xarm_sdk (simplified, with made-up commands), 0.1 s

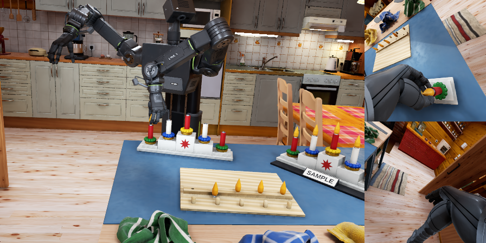R 493 -283 336, 0 0 -100, 100 0 0, 81, tips 13 -10 103, 18 89 104, 3 90 105, -11 90 102, -24 88 86. L 407 96 128, -24 -29 -93, -57 -73 38, 13, tips 13 -25 104, 20 -51 105, 5 -50 105, -8 -34 52, -17 -33 47. Base. Camera 1519 724 480, -88 -39 -26, -42 91 7
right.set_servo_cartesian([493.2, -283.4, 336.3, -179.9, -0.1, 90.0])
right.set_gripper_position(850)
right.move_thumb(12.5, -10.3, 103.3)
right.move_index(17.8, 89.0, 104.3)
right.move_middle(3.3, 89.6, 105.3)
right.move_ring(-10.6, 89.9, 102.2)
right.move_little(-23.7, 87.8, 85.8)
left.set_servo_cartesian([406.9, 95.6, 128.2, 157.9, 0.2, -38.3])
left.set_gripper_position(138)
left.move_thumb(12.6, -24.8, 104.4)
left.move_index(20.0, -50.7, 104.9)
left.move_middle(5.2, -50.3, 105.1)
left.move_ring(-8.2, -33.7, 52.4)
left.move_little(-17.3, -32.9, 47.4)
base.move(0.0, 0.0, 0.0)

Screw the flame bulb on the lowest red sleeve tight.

right.set_servo_cartesian([493.5, -283.5, 336.1, -180.0, 0.0, 90.0])
left.set_servo_cartesian([409.1, 94.8, 127.8, 158.0, -0.2, -76.2])
left.set_gripper_position(1)
left.move_thumb(13.6, -40.9, 99.4)
left.move_index(19.0, -44.3, 102.9)
left.move_middle(5.2, -42.8, 102.1)
left.move_ring(-8.2, -33.7, 50.8)
left.move_little(-17.5, -32.9, 45.6)
